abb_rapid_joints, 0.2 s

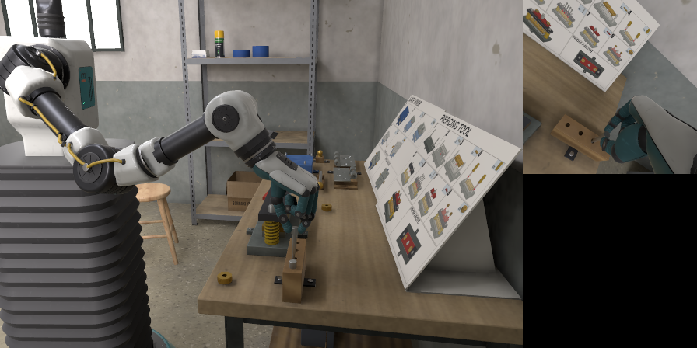R joints 48 29 73 24 -83 -1, 617 -467 120, 0 0 -100, 99 -15 0, 0, tips 15 36 124, 16 59 125, 7 44 67, -10 40 60, -21 40 54. Torso joints 333. Base. Camera 572 -1125 411, -2 96 -28, 100 2 -1
MoveAbsJ [48.1,29.3,72.6,24.0,-82.6,-1.2], vmax, fine, tool0;
g_MoveTo 0.3;
Set_thumb [15.0,36.0,123.9];
Set_index [16.0,58.9,125.2];
Set_middle [6.7,43.7,67.3];
Set_ring [-9.6,40.0,59.6];
Set_little [-21.2,39.9,53.7];
Set_torso [333.4];
Set_base [0.0,0.0,0.0];

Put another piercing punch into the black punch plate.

MoveAbsJ [51.4,28.1,76.6,22.4,-89.6,0.4], vmax, fine, tool0;
g_MoveTo 0.0;
Set_thumb [15.2,41.9,121.7];
Set_index [16.9,53.0,123.5];
Set_middle [6.7,43.7,64.2];
Set_ring [-9.6,41.0,57.6];
Set_little [-21.0,40.1,52.9];
Set_base [-0.2,-0.1,0.0];
